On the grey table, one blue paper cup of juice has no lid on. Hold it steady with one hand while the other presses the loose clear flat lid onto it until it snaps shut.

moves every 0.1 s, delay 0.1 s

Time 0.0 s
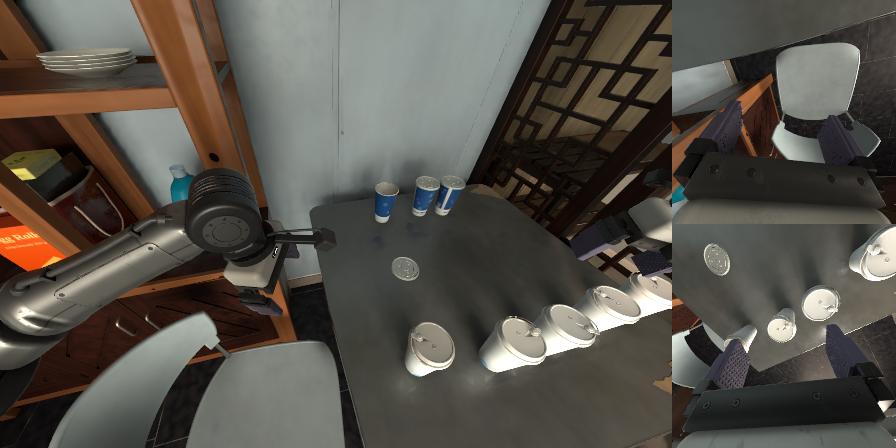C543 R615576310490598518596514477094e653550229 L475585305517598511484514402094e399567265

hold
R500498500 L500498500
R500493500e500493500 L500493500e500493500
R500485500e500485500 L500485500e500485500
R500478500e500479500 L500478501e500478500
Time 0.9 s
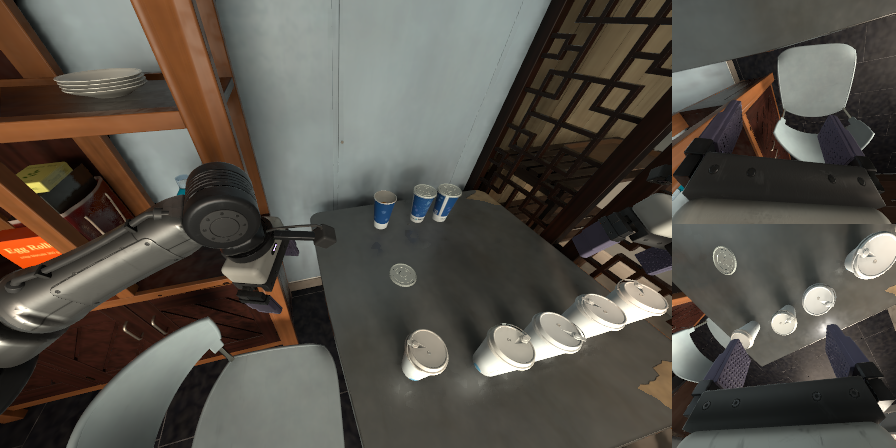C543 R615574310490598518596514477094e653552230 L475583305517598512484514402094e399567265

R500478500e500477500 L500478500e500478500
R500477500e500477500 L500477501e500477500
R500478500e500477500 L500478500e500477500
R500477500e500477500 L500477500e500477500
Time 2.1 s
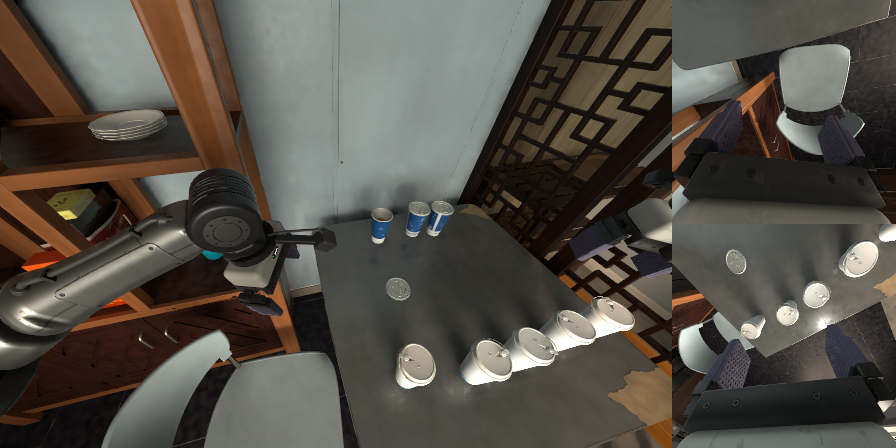C543 R615576310490598518596514477094e653550229 L475585305517598511484514402094e399567265

R500499500
R500500500
R499506502
R497517506500500499500e501509507
R494530509499501499500e502519513
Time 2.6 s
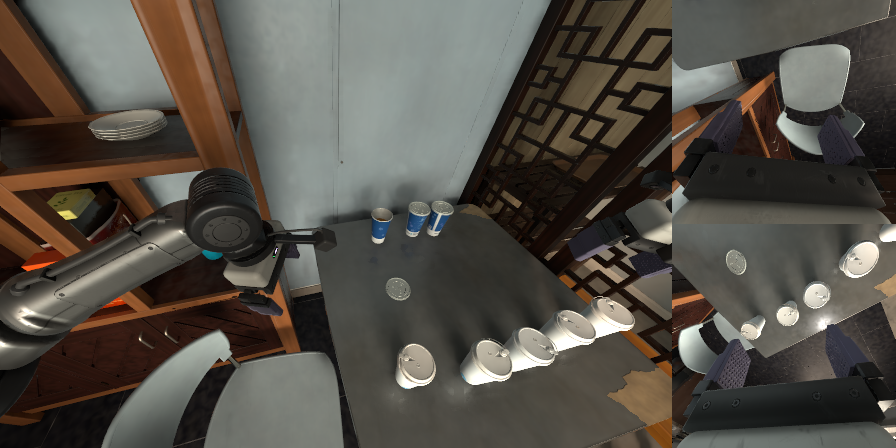C543 R615577310490598518596514477094e653550229 L475585305517598511484514402094e399566265

R489541512499501498500e502527518
R482551514500499498500e501532521
R474558516501498497500e499536526
R464562516502496497500e495538531
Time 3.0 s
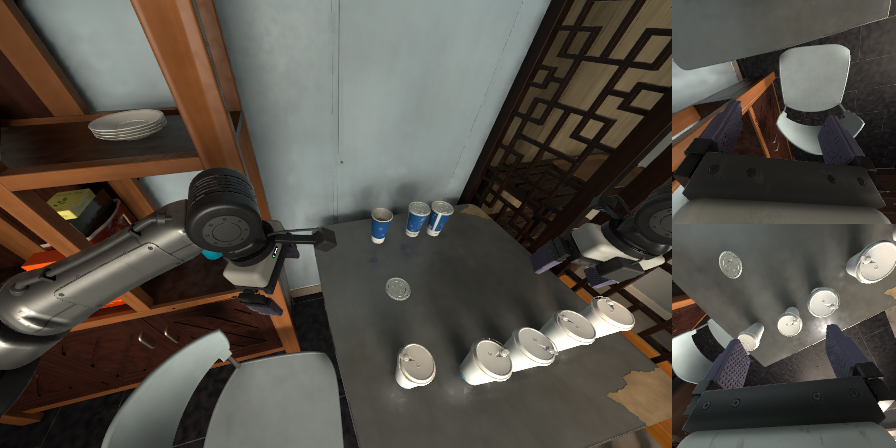C543 R610595315492598517597512477094e654560236 L475585305517598511484514402094e399566265

R453562515504494497500e490541535
R443561511505491498500e486541539
R435556508506489498500e482537540
R428549504508487499500e478532541
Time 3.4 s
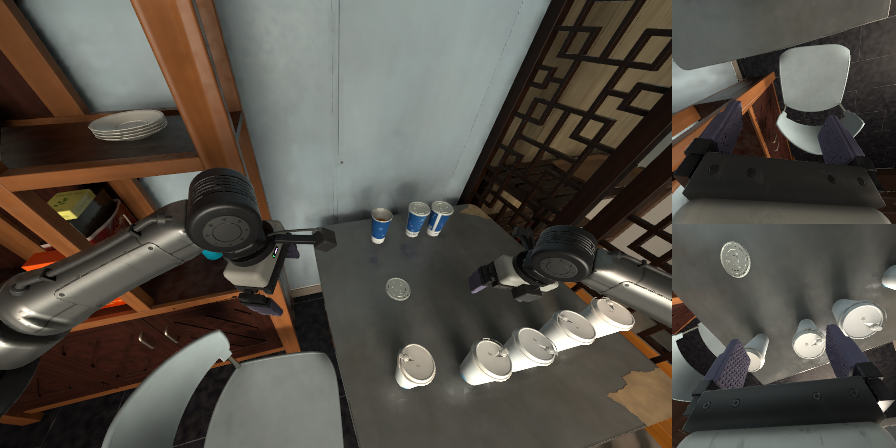C543 R589621321494597522599509487094e650577250 L475585305517598511484514402094e399567265

R425542498509486501500e474530540
R426534492510485502500e472526537
R431526488509485503500e473521533
R437519485508486503500e473515531
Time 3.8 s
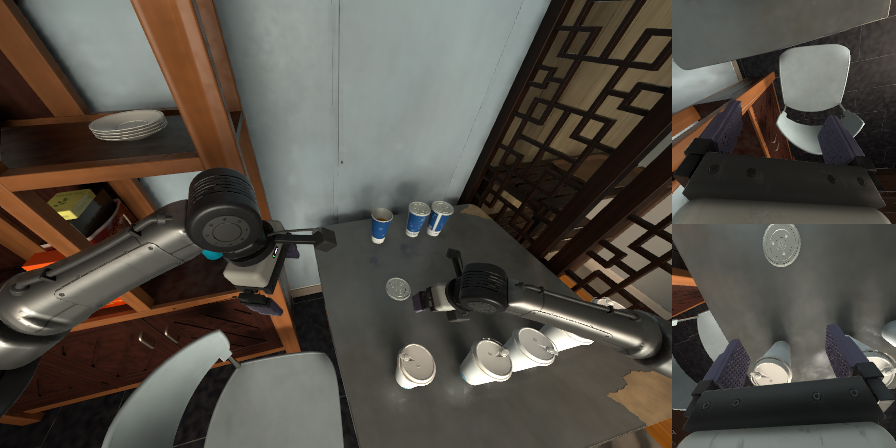C543 R559638320488594532599510508094e640590267 L475585305517598511484514402094e399567265

R447513484507487503500e475511526
R458509486506489503500e479508520
R470506488504492503500e486506513
R483503492503495502500e492503507
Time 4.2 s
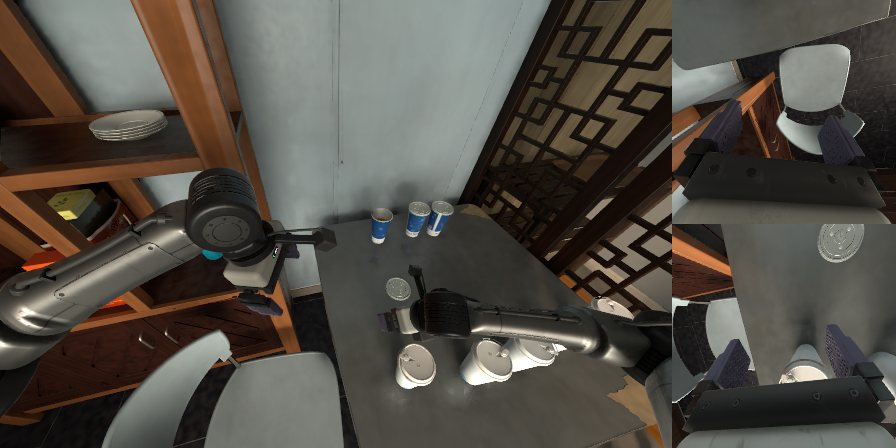C543 R539643314478590538596512526094e629595278 L475585305517598511484514402094e399566265

R493501497
hold
hold
hold
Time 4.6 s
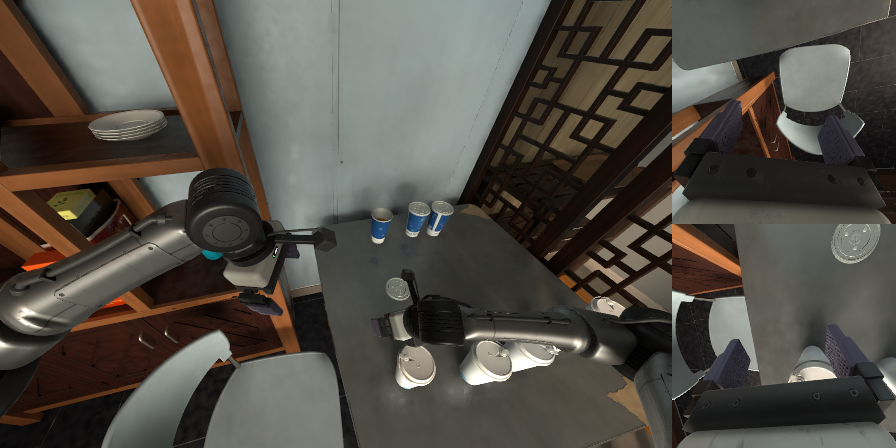C543 R535643313476589539595513529094e627596280 L475585305517598511484514402094e399566265

hold
L502502501500500498500
L506504502499501496500
L511507502498502492500
L516510503498503489500e501511501
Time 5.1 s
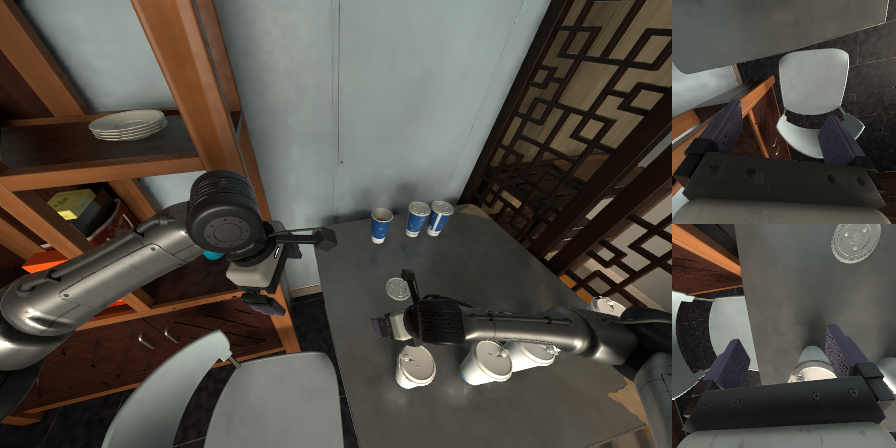C543 R536643313476589539595513529094e627596280 L477586306521597510484514402094e399568265

L521512505498504485500e500515501
L524513506497504482500e501519501
L528512507497503478500e502524501
L530514509497502476500e504530501
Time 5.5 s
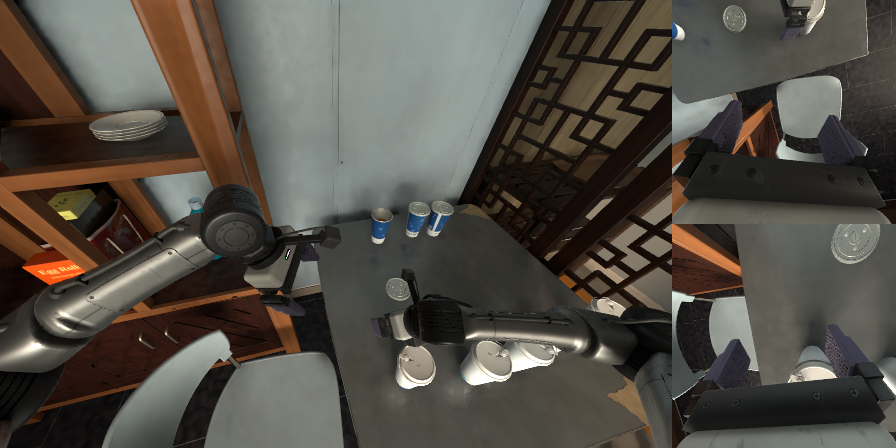C543 R536643313476589539595513529094e627596280 L486591308542591505482514403094e400574265

L531511511498501473500e503531499
L531511514499499470500e503535497
L529510518499496468500e504537496
L526508521499493468500e505540494
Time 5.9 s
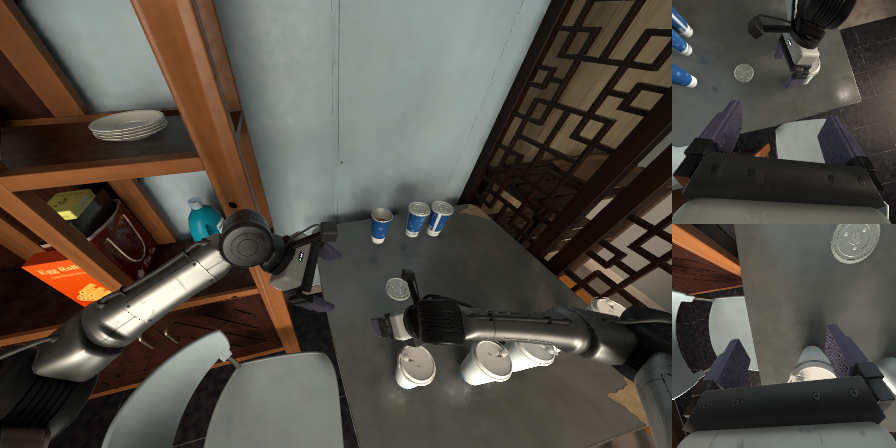C543 R536643313476589539595513529094e627596280 L498596312574568503488517402094e401586265

L521508525499489468500e506541492
L515510530499485468500e507543490
L507512533500482468500e507543487
L499516536500478470500e508543485
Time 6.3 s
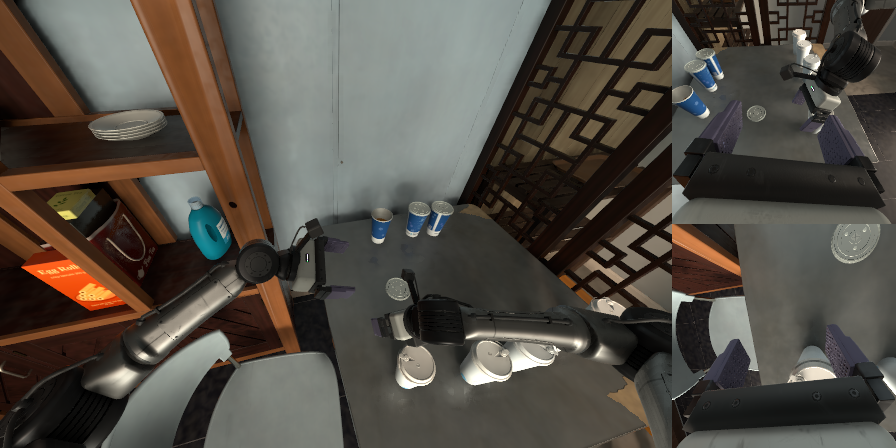C543 R536643313476589539595513529094e627596280 L506599324594529516512516402094e404602263

L490522538498475473500e509542483
L483529538497473476500e510541481
L476536536496470480500e510539480
L470544532495469484500e510537478
